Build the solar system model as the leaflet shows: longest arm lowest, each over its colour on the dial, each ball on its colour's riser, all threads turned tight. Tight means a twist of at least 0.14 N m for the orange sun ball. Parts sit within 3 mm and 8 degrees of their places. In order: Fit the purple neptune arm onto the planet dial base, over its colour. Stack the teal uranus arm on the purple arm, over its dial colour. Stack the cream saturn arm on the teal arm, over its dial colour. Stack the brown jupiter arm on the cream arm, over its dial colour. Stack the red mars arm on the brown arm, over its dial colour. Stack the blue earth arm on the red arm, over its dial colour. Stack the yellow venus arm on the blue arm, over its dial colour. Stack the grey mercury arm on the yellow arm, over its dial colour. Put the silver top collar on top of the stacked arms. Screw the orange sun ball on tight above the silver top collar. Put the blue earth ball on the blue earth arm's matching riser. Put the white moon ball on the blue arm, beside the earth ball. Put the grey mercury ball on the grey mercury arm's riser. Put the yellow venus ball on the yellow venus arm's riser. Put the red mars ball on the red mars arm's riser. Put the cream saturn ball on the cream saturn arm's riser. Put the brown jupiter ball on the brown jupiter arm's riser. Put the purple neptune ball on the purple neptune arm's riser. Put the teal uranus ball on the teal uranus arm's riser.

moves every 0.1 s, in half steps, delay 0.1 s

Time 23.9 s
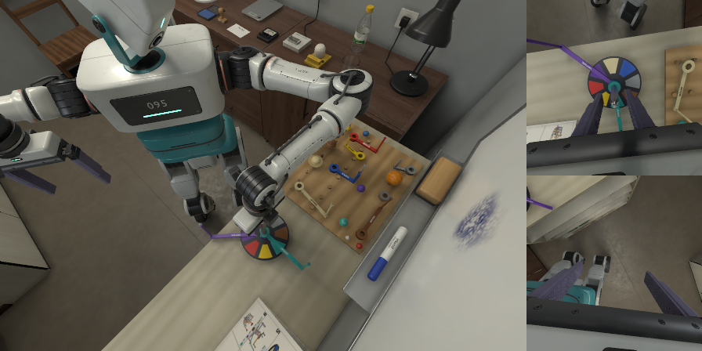C562 R376631315500600500402500480128e305586326 L491669298500600499567500574046e543596353

L522454529502526499500e515488528
L542494555502548499500e533508555
L559522577502568499500
L565544590501578502500
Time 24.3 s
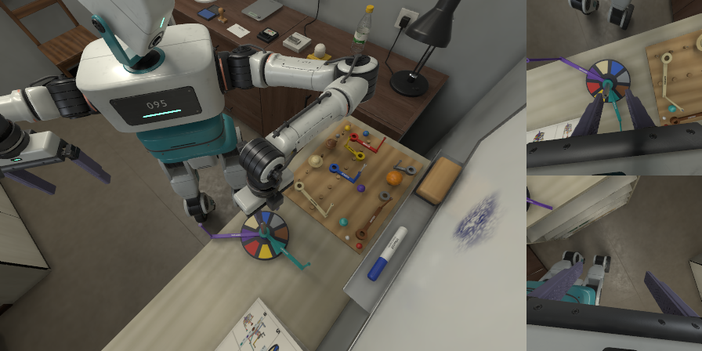C562 R376631315500600500402500480128e305586326 L496655305500600499581500559046e547593361

L565556590501582502500
L565566588502582499500
L561572585501580497500
L556576581501576497500
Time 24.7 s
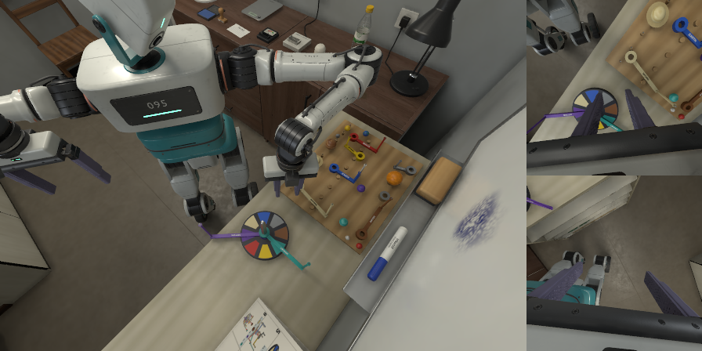C562 R376631315500600500402500480128e305586326 L509664322499600499600501509046e557605385

L551574570502570499500
L534562548502548499500
L518544525502526499500
L506522511502512499500
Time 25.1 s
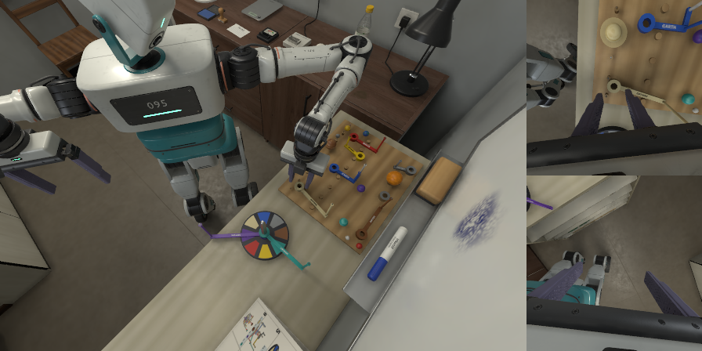C562 R376631315500600500402500480128e305586326 L521682340499600500589500454046e557612406

hold
L500500500
hold
hold
L499506498
